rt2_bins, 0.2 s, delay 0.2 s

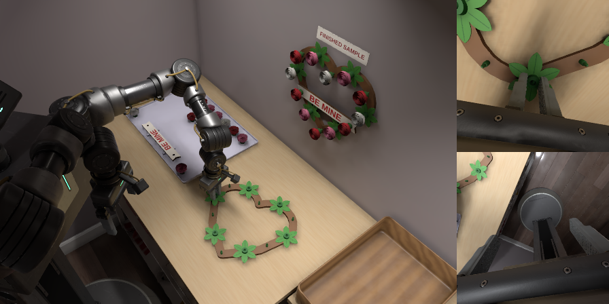R 316 21 418, 0 0 -100, 0 -100 0, 110. L 441 392 35, 0 0 -100, -44 -90 0, 19. Base. Camera 700 -454 1190, -16 67 -72, 98 22 -2

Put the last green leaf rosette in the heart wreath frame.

0 128 128 128 128 128 128 0 127 128 123 128 128 128 255 128 128 128
